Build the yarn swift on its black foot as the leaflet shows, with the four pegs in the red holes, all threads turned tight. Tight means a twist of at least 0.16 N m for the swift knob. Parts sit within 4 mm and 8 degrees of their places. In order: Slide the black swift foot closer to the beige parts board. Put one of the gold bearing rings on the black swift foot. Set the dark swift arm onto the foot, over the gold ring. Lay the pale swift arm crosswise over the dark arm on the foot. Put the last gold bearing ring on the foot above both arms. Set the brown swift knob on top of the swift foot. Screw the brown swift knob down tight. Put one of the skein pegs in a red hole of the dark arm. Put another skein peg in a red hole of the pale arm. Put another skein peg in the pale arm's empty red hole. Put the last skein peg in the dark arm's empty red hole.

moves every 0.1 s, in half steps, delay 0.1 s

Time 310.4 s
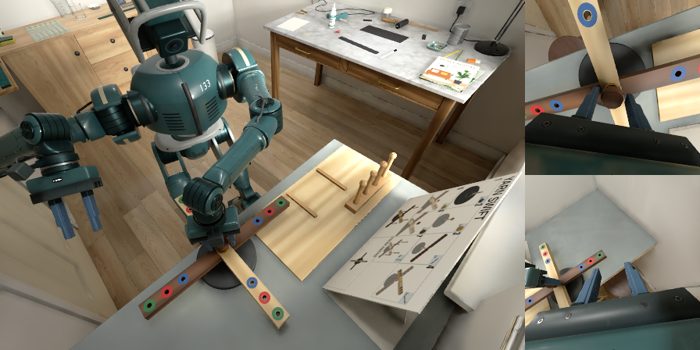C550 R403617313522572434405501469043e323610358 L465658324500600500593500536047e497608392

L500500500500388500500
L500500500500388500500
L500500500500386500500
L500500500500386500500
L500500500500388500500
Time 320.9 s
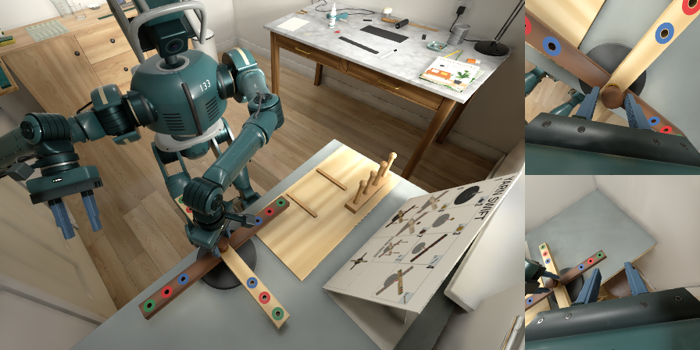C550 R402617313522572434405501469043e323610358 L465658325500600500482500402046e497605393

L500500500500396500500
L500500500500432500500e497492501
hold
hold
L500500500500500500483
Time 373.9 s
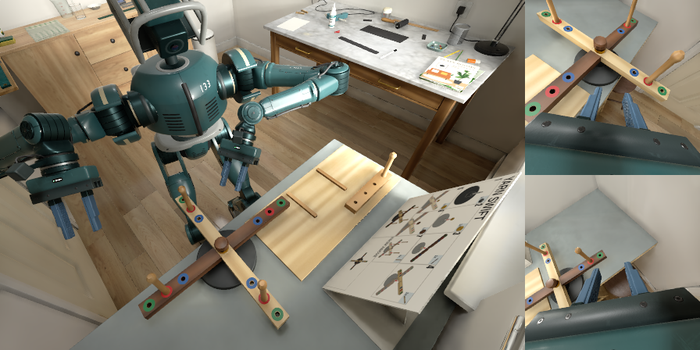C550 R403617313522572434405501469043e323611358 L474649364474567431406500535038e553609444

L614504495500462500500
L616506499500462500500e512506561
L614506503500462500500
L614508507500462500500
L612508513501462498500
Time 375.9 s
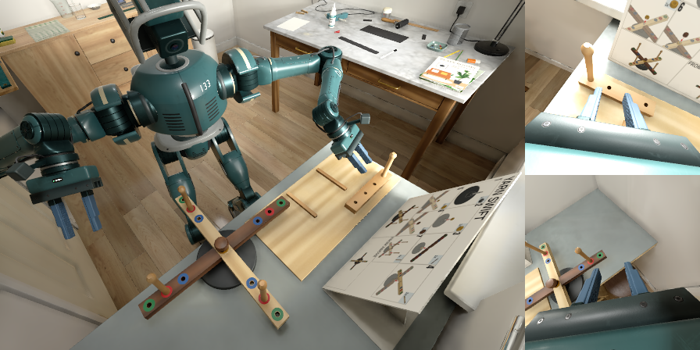C550 R402617313522572434405501469043e323610358 L576658388564566462449500414038e555618484

L562518525
L545516516
L527514506
L514510500
L508508498
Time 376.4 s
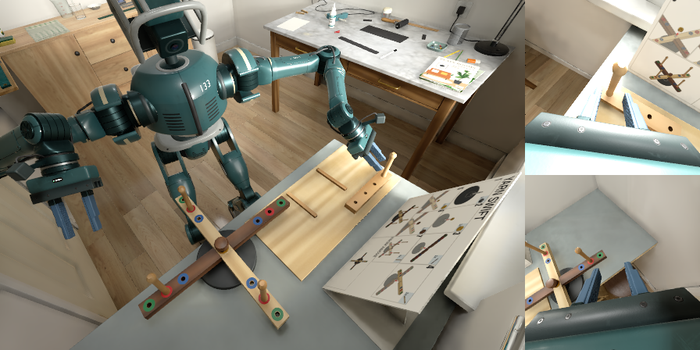C550 R402617313522572434405501469043e323610358 L588662392565567464452500412038e554619487

L504506498
Re500502500 Le501492496
hold
hold
hold
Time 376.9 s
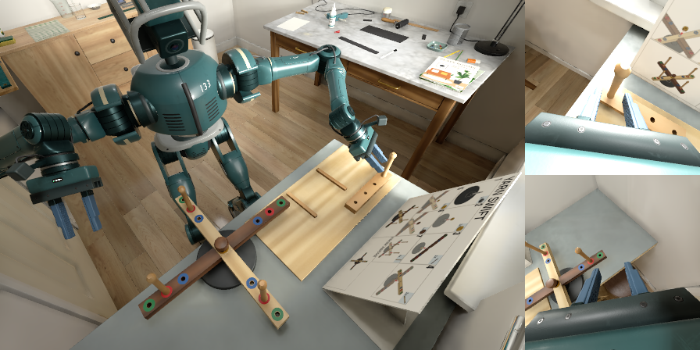C550 R402617313522571434405501469043e323611358 L589663392565567464452500412038e554618487

hold
L509506494500500500491
L521512487
L526514486
L522512489
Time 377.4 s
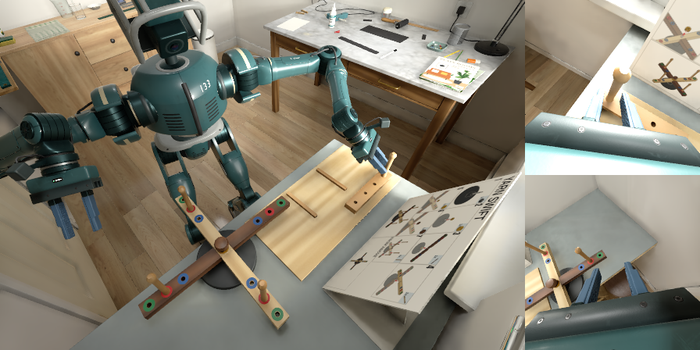C550 R403617313522572434405501469043e323611358 L593665390565567464452500412029e555618485

L516508491
L512506493
L507504497
L504502498
hold
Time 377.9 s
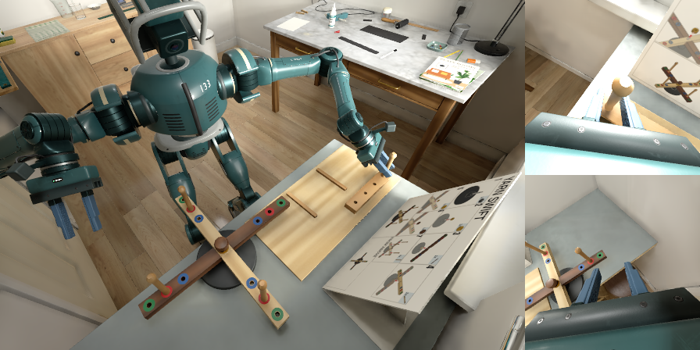C550 R403617313522572434405501469043e323611358 L596667388565567464452500412029e555619483

hold
L500502500500500500471
hold
L500500500
hold
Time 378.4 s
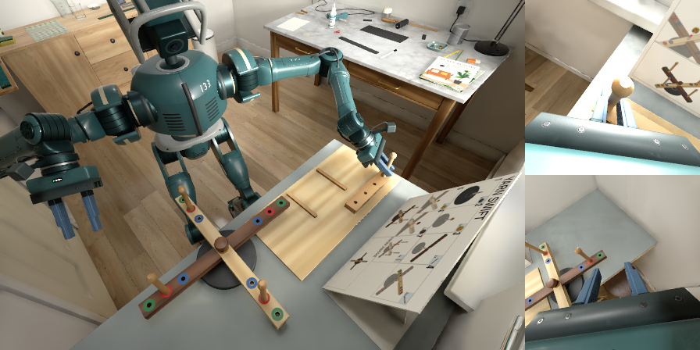C550 R403617313522572434405501469043e323611358 L596667388565567464452500412014e555619483

hold
hold
L500484500
L500468500
L496456499
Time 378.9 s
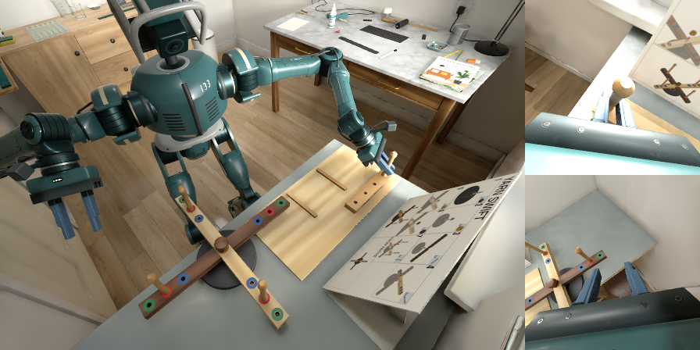C550 R403617313522572434405501469043e323611358 L596664388565567464452500412013e555618483

L489452498
L475460490500502500500
L461468483500506500500
L440478474500516500500
L425478468500528500500
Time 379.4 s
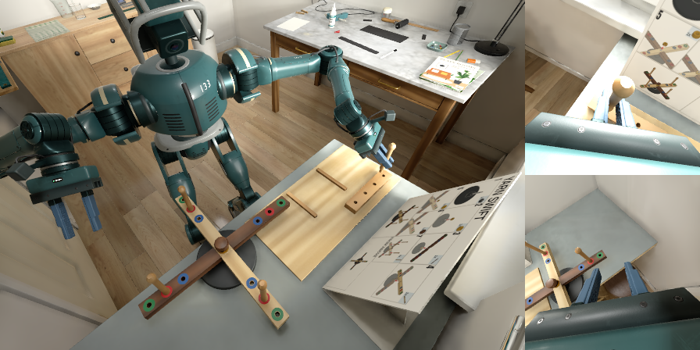C550 R403617313522572434405501469043e323611358 L587654385563566460447500415013e555617482

L414480463500534500500
L404480459500534500500
L397480456500534500500e502484482
L397482456500532500500e505486472
L395482458500532500500e504486466
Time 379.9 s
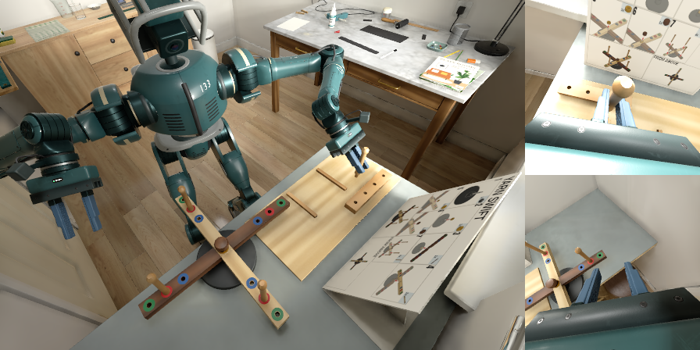C550 R402617313522572434405501469043e323610358 L561648375549566443424500435013e556614479

L397486459502532501500e504490462
L394484460500534500500e502488458
L394486460500532500500
L396486461499532502500
L394488460499532502500
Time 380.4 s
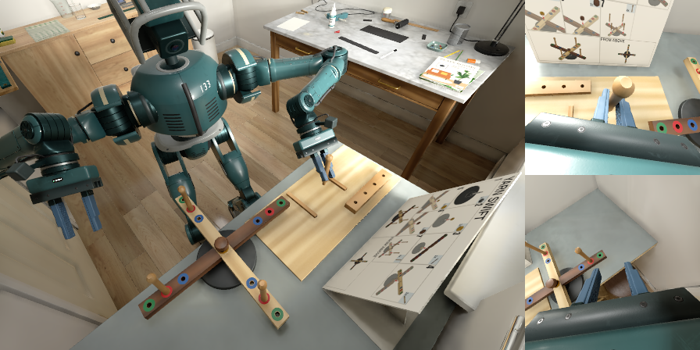C550 R402617313522572434405501469043e323611358 L533645364530567432408500460013e556611467

L393490461500534500500
L393490461500534500500e492484437
L395492463500534500500e489482437
L397492464500534500500e488484439
L403496468500536500500
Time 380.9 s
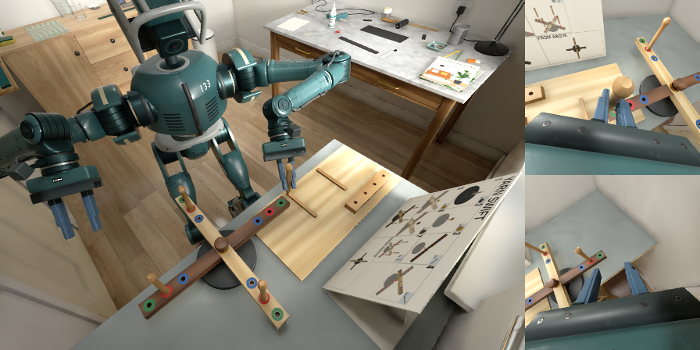C550 R402617313522572434405501469043e323610358 L505642355507567426400500491013e554608449

L415498472499534502500
L428502475499526502500
L435506478500514500500
L457514485500506500500
L478522493
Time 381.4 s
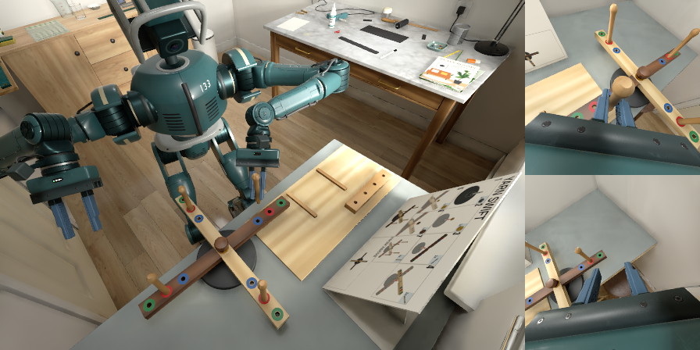C550 R402617313522572434405501469043e323610358 L486644349493567426401500510013e550608437

L494520498
L500514500
L502508501e501496503
L502506501
hold
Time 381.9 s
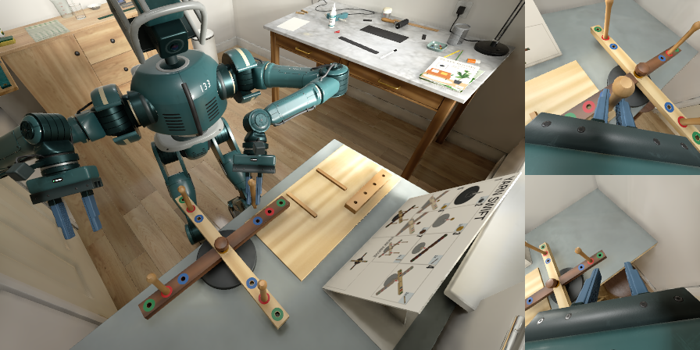C550 R402617313522572434405501469043e323611358 L486647349492566426401500510013e550609436

hold
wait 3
L513502499500500500509
L526504498
L537506496
L541506496
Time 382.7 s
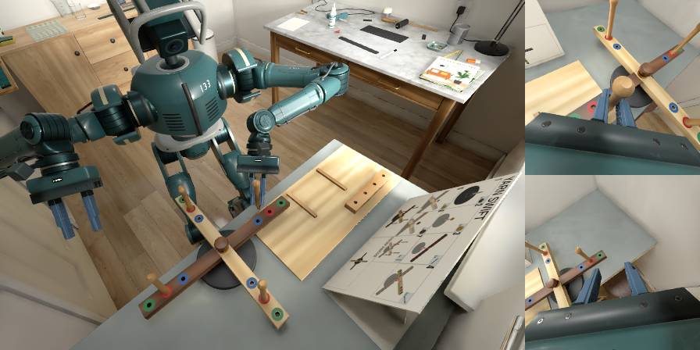C550 R403617313522572434405501469043e323611358 L490648348492567426401500510014e551610439

L536506498
L528508497
L514512497
L506514499
hold
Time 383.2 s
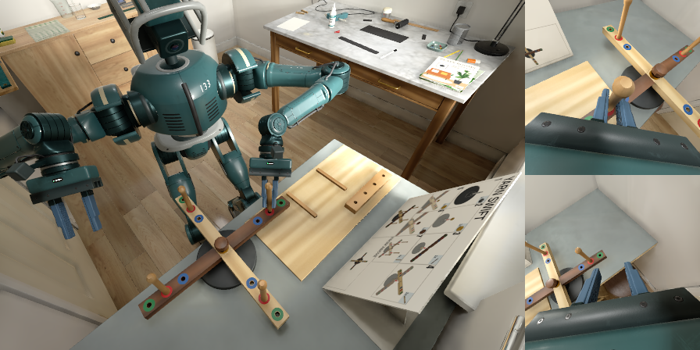C550 R402617313522572434405501469043e323611358 L496651347492566426401500510014e553612443

L501504498
L499502502
L498504503
L496504502
L497504498
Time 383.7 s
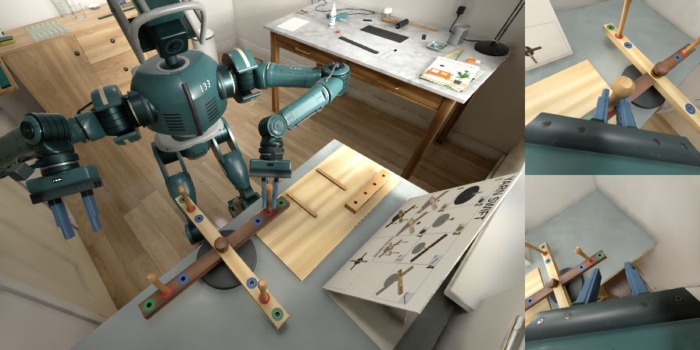C550 R402617313522572434405501469043e323611358 L496651348492566426401500510014e553613443

L501502496
L506502499
L503502502
L499504504
L497504501
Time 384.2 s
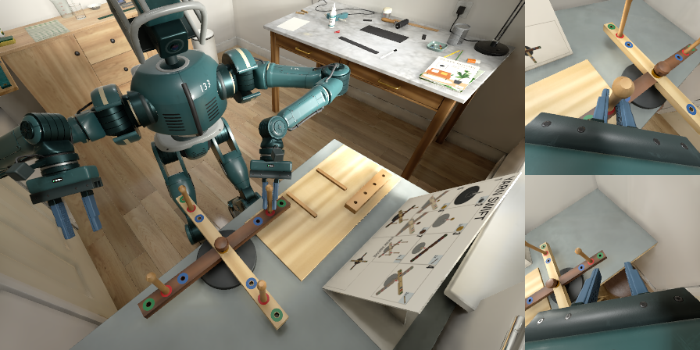C550 R402617313522572434405501469043e323611358 L496652348492566426401500510014e553613443

L498504499
L498506499
L500510500
L500514500
L502514501
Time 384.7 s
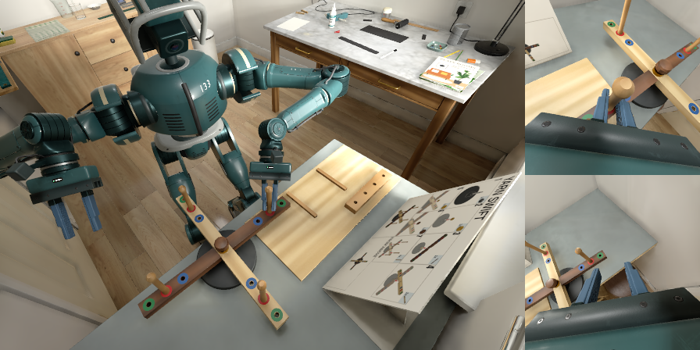C550 R403617313522572434405501469043e323611358 L496654348492566426401500511014e553615443

L502510501
hold
hold
hold
L500500500500500500524
hold
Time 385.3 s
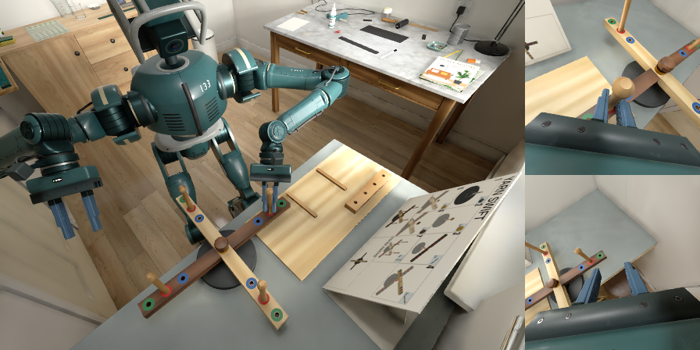C550 R402617313522572434405501469043e323611358 L496656348492566426401500510015e553615443

hold
hold
hold
hold
L500496507
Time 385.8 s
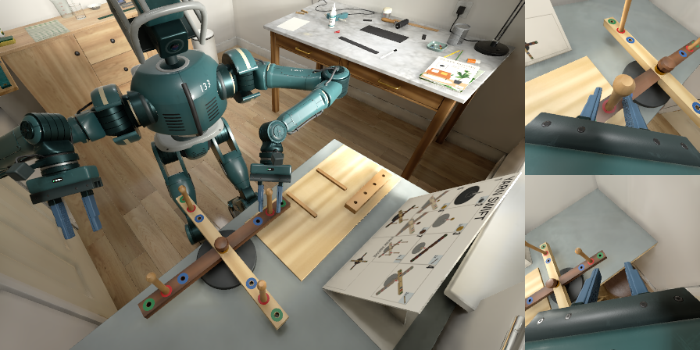C550 R402617313522572434405501469043e323611358 L496656348492566426401500510038e553615443

L501490523e503488517
L505478547
L509468572
L517454582
L529440575
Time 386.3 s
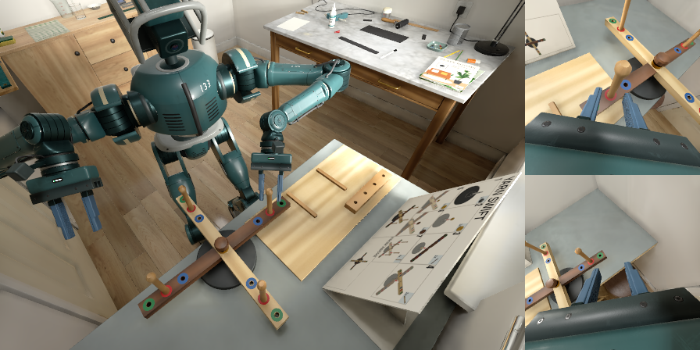C550 R403617313522572434405501469043e323610358 L498650359492566426401500510038e556612456

L539430563501502498540
L547426551503504499540
L542434541502506501540
L530452530
L518472520
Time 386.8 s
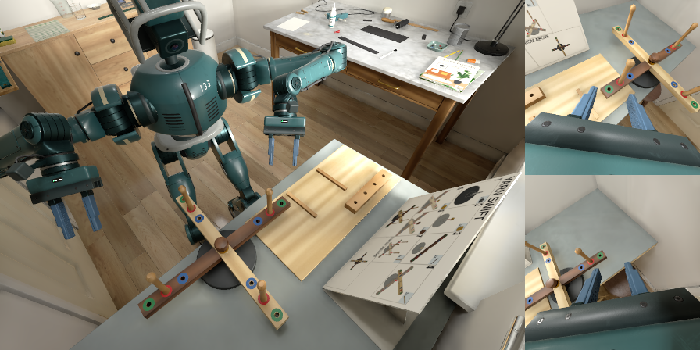C550 R403617313522572434405501469043e323611358 L508633374490567426401500513063e556610476

hold
hold
hold
hold
hold
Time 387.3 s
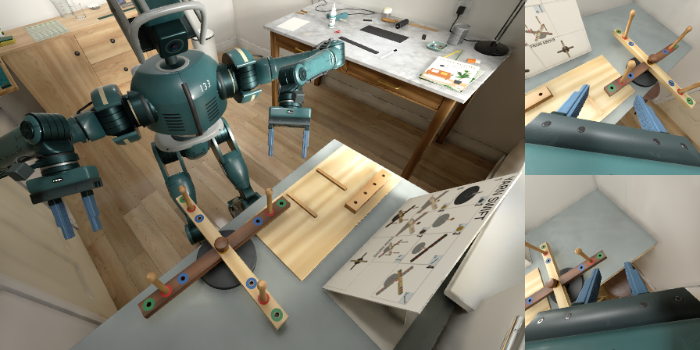C550 R402617313522572434405501469043e323610358 L510631375490567426401500513080e555610478

hold
hold
hold
hold
hold
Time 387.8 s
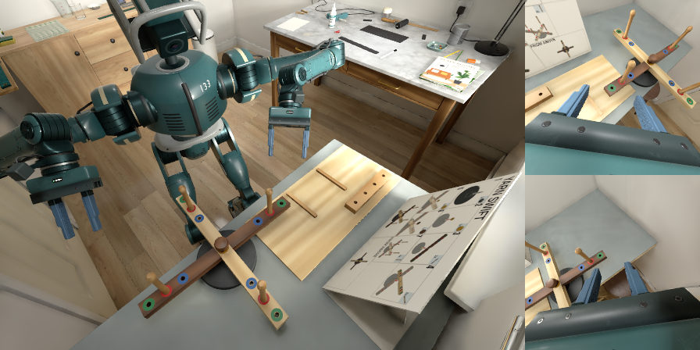C550 R403617313522572434405501469043e323610358 L510631375490567426401500513080e555610478

done
